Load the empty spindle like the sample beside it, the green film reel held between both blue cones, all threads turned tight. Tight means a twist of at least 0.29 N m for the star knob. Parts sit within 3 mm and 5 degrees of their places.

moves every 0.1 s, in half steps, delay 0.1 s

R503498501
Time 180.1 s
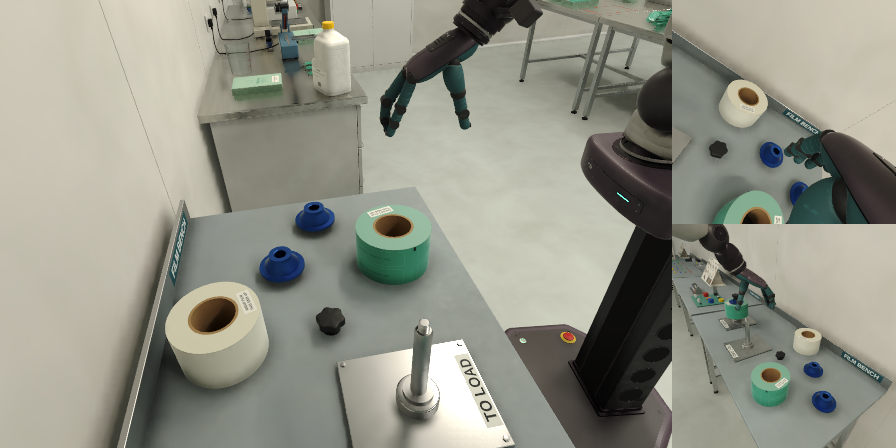C536 R531566408500600500400500498096t515488623i521606624m504606625r487607622l472604602e640487435

B504504500
B512513500
R500500500 B522522500
B526527500
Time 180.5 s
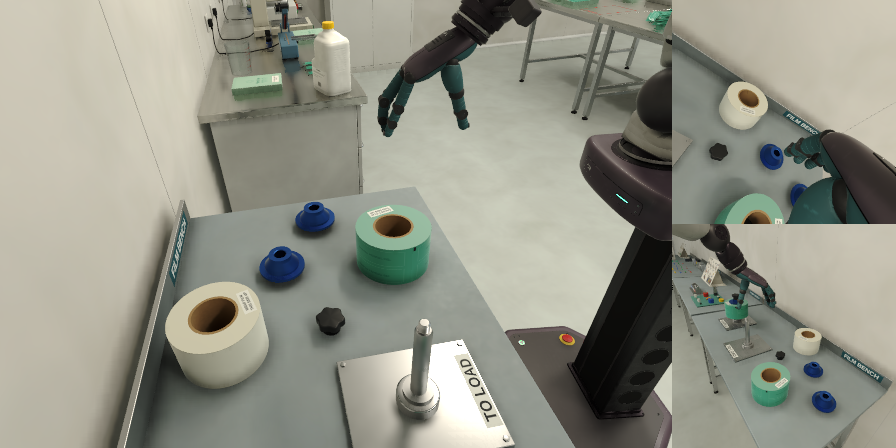C536 R528566404500600500400500498096t515488623i521606624m504606625r487607622l472604602e636487430

B522522500
B511511500
hold
hold
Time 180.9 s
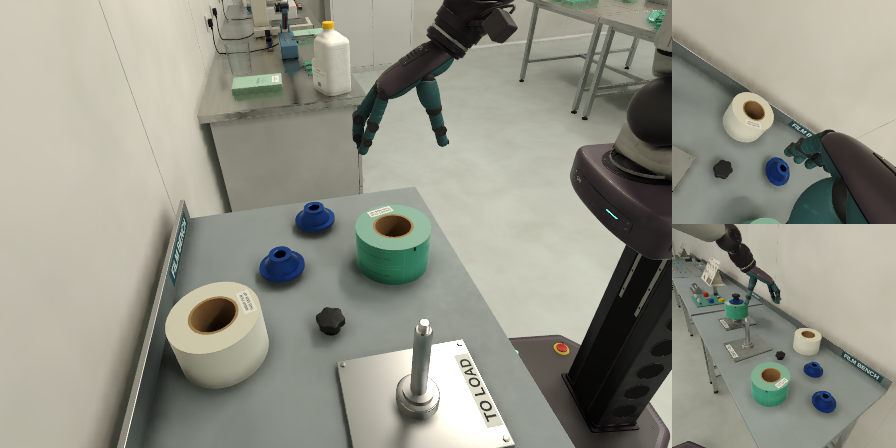C536 R521567397500600500400500498096t515488623i521606624m504606625r487607622l472604602e630487424

hold
hold
hold
hold
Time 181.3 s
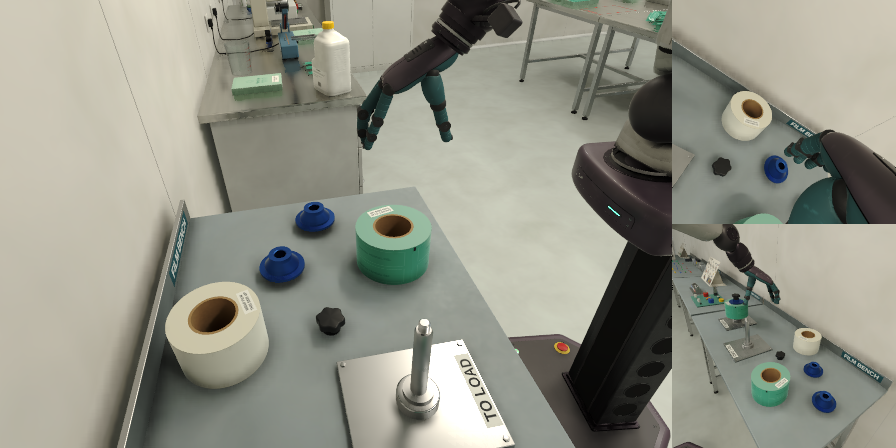C536 R521567398500600500400500498096t515488623i521606624m504606625r487607622l472604602e630487425

hold
hold
Rm500499500
Ri498500500m500485500r500492501l500499501
Ri496500500m500453485r500462496l502480507
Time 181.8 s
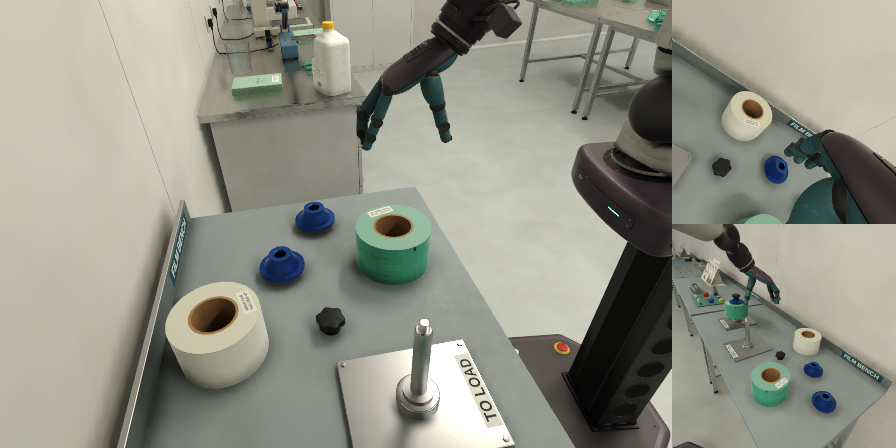C536 R521566398500600500400500498096t515488623i521606624m504603625r487605622l472604602e630487425

Ri495500500m501445465r502437471l505448498
Rm502458453r502446450l507437471
Ri498500500m502482464r502473451l505458452
Rr501495472l502486464
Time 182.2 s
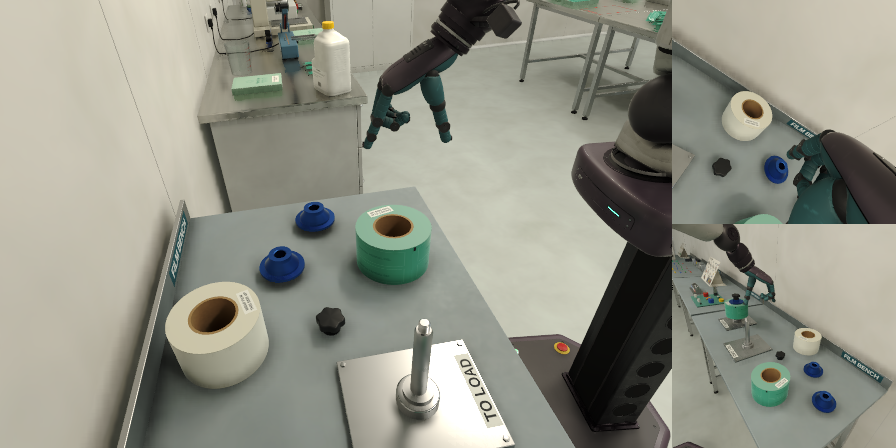C536 R521566398500600500400500498072t515488623i516604624m506545580r489540576l479538578e630487425

Rl500500482
Rr500501497l500501495
R495508512498500501500t500511501i500489501m500500499l501501496
R485524530494500500500
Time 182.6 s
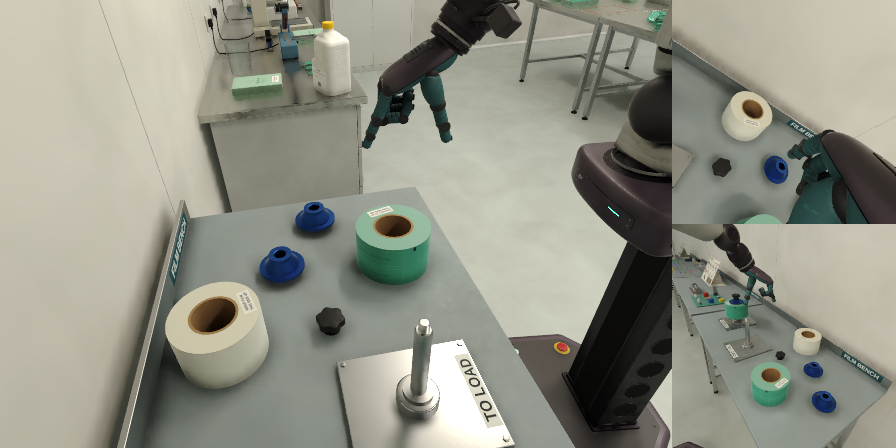C536 R521567398500600500400500498068t515490624i516603625m506544575r490540566l478539561e630487425

R472548555489500499500t500514501i500487501
R459566576485500499500t500504500i500498500
R450580592481500500500t500512501i500487501m500500499r500500499l500500499
R444586600477500501500t500505500i500495500m500500501r501500500l500499500
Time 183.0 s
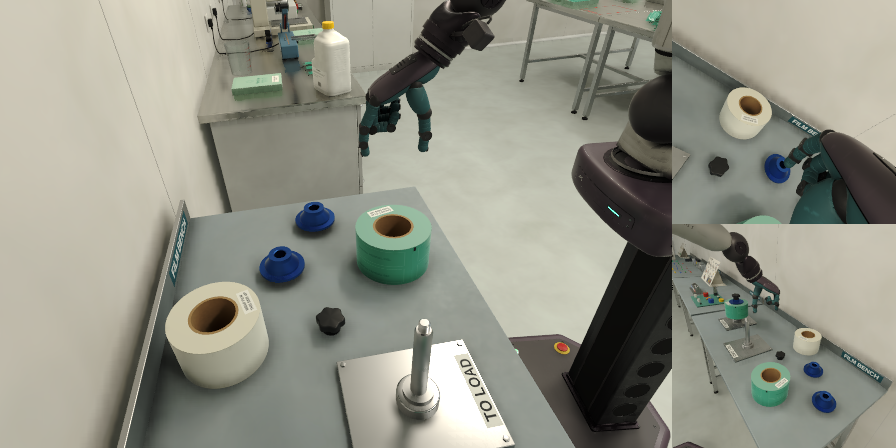C536 R516576408501600493400501497049t515503625i516590626m506544574r490541566l479539559e623488425

R441590605473502500500t500514500i500487500m500500499r500500499l500500499
R440592608471502501500t500500499i500502499m500500501r500500501l500500501
R441592609468502500500
R441592609466500500500
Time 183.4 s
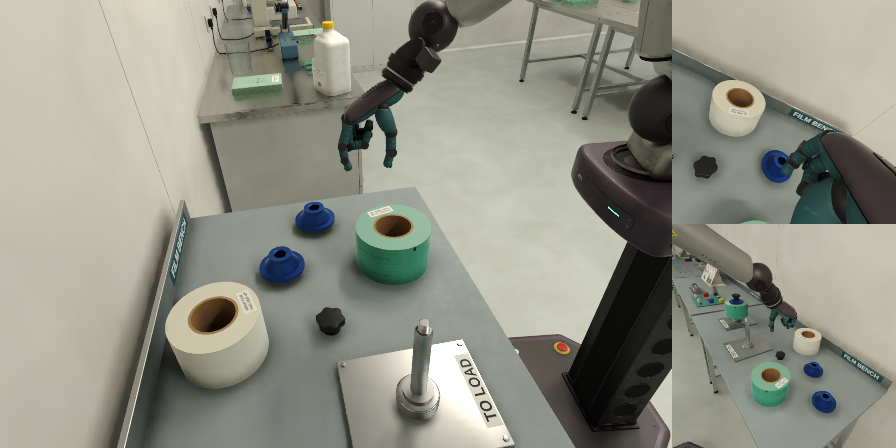C536 R506591424501598478400501498040t515509624i516585625m506544574r490540566l478539560e607493437

R443592609466500500500
R442592607465500503500
R442594607467502502500
R441594605466502500500
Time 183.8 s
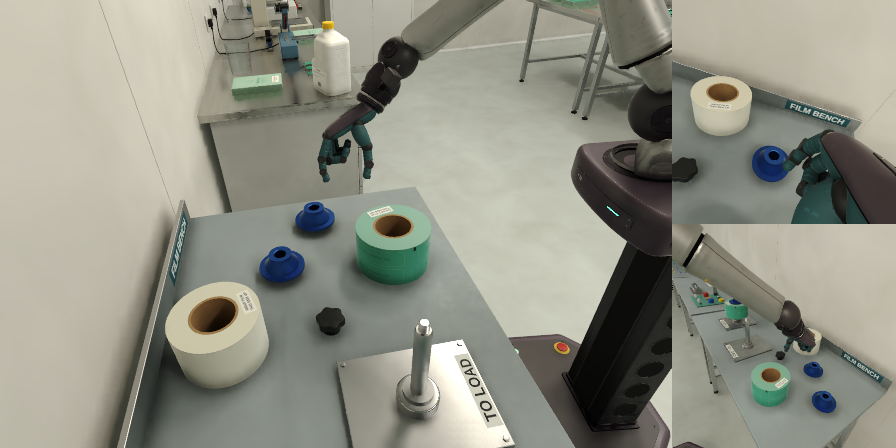C536 R496606440501592460400500498043t515507624i516587625m506544575r490541566l478539560e594506459

R441594605468502500500
R441596605471500501500
R443594603473500500500
R444594600475500502500
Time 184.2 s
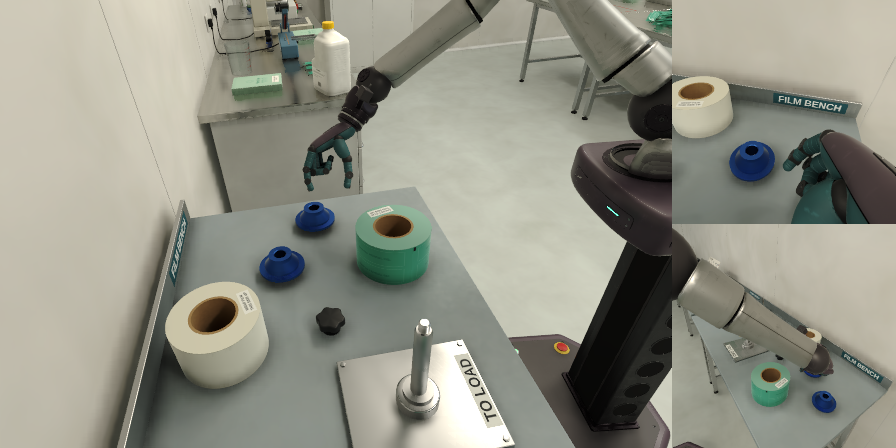C536 R487621457501584445400500498043t515507624i516587625m506544575r490541566l478539560e584527476

R449586590479502500500
R457576577484502501500
R470554556487502500500
R483532533
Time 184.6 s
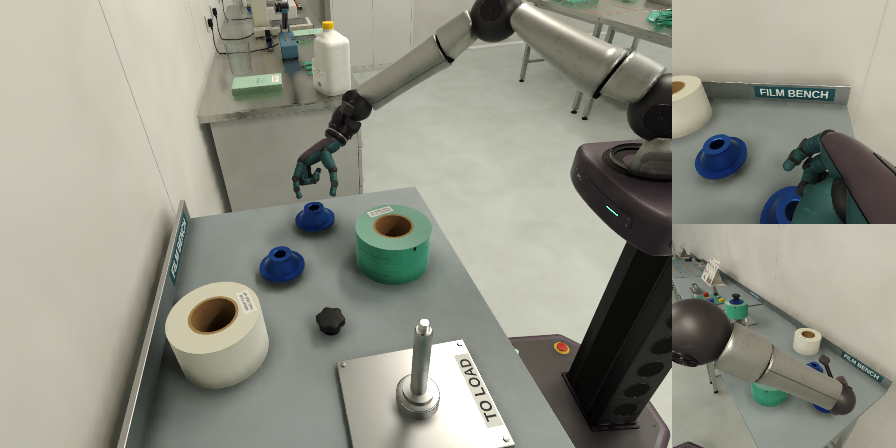C536 R479633470501577436400500498043t515507624i516587625m506544575r490541566l478539560e577548483

hold
hold
hold
hold
hold
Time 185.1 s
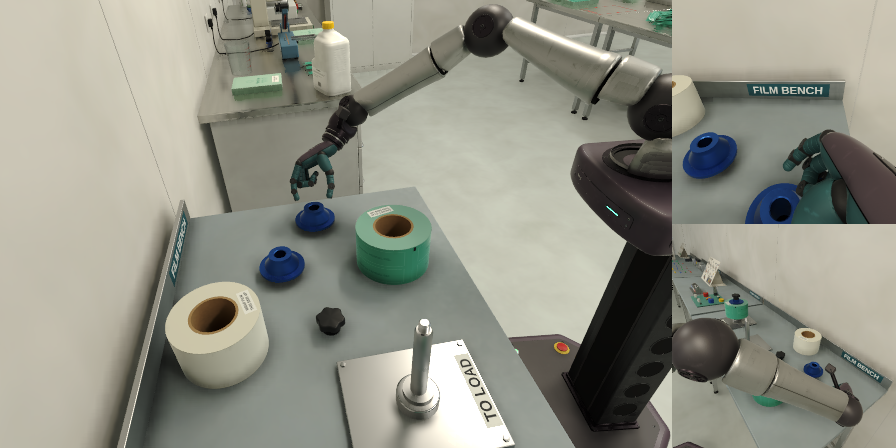C536 R478635472501576435400500499043t515507624i516587625m506544575r490541566l478539560e576551484

hold
R502496499
R503494497
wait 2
R502498499
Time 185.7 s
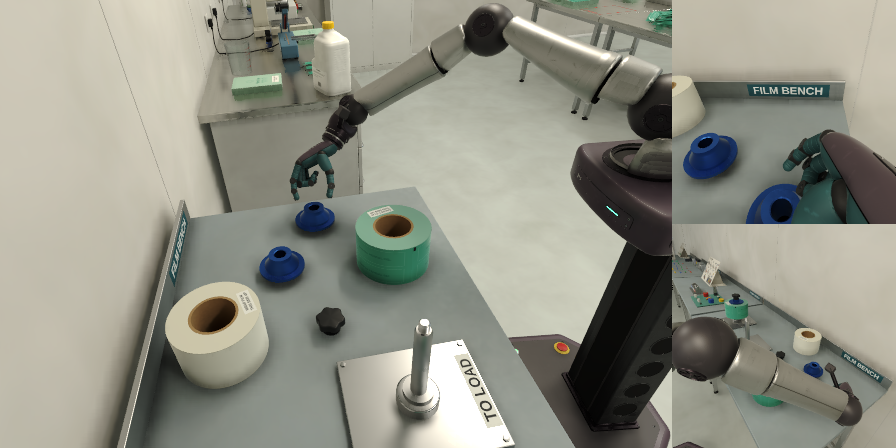C536 R478635472501576435400500499043t515507624i516587625m506544575r490541566l478539560e576551483

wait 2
R501516497
R499534498
R499544498
R499542498t500506500i500493500
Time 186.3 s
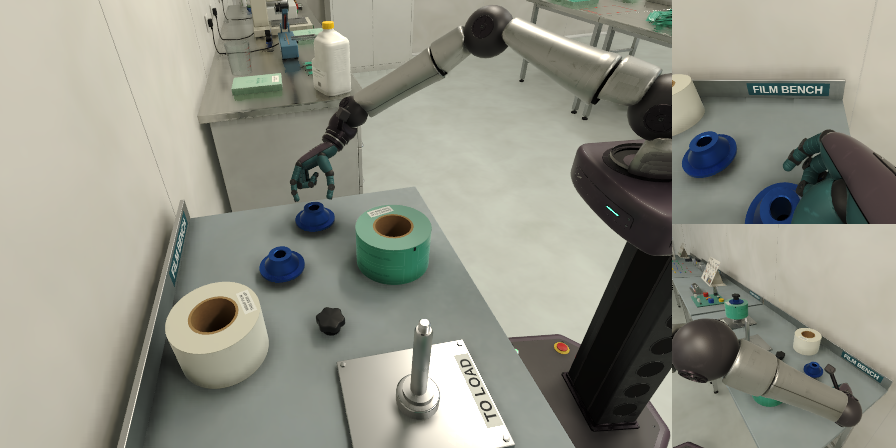C536 R478638472501576435400500498043t515507624i516587625m506544575r490541566l478539560e575554484

R502530499
R501520497t500506500
R502510499t500504500i500495500
Rt500503500i500495500
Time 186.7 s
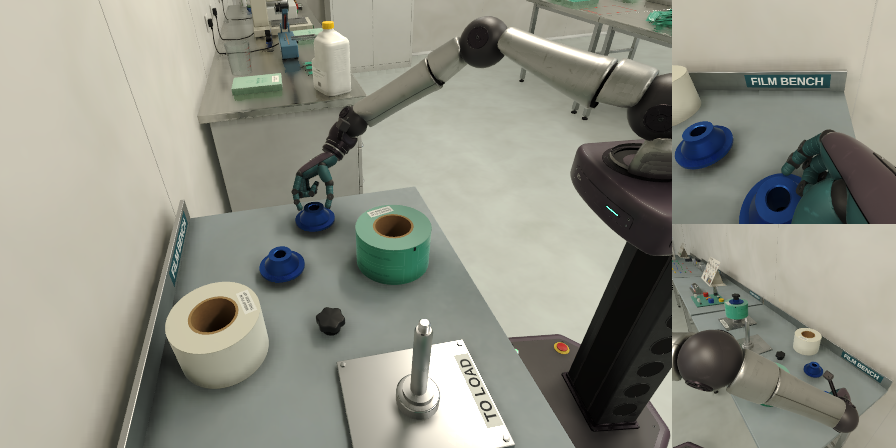C536 R478643472501576435400500499034t515513624i516580625m506544575r490541566l478539560e575557484

R502500499t500503500
Rt500504500i500496500
Rt500499500i499500500
Rt501510499i501490499m500500498r500500498l501500498
Rt501522496i502479496m500500497r500500497l501500497
Rt502530493i503471492m500500497
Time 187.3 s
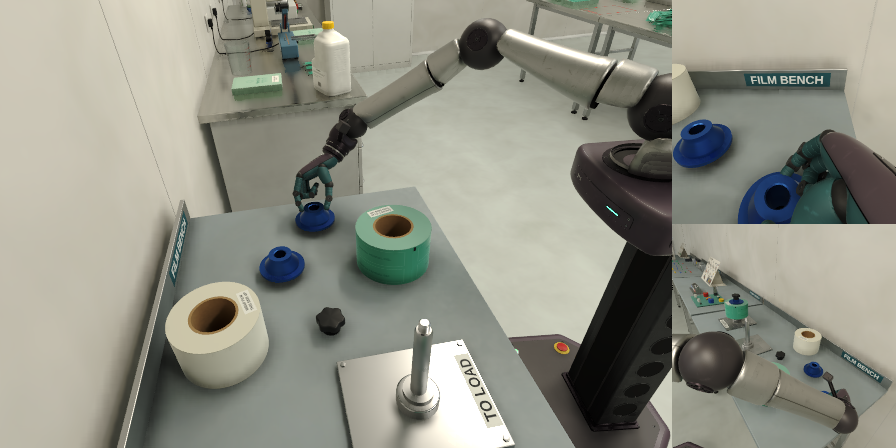C536 R478644472501576435400500499028t515517624i515575625m506544573r490540565l479539559e575558484

Ri503472492m500500497r500500497l501500497
Rt502531492i504470491m500500497r500500497
Rm500500497l501500497
Rm500500497r500500497
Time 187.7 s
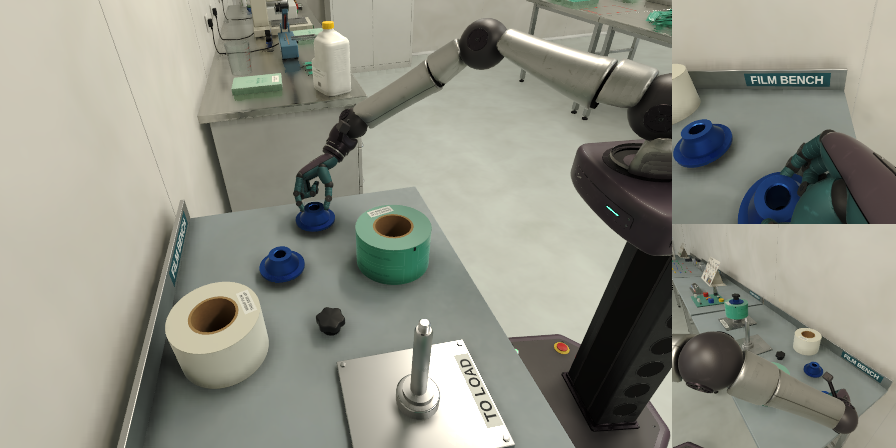C536 R478644472501576435400500499027t515517624i516575625m506544569r490540561l479539555e575558484

R501492497
R503480497m500500497r500501497l500500498
R504462486501498502500
R509440468501494502500m500500497r500501498l500501498
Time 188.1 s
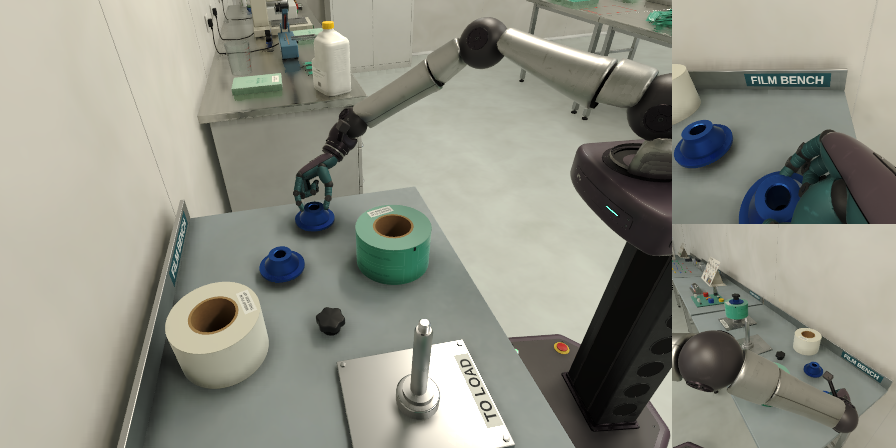C536 R478642471501576435400500498027t513518624i516575625m506544566r490541558l479539553e575556484

R512426439500490500500
R517414417500486500500t505530492m500501498r499501498l500501499
R519410397500482500500
R525408387500478500500
